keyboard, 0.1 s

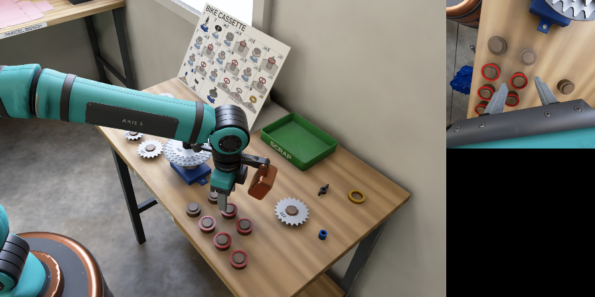R 13 729 596, 0 100 1, 33 -1 94, 56. Base. Camera 789, 0 69 73, 100 0 0

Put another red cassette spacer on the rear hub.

-
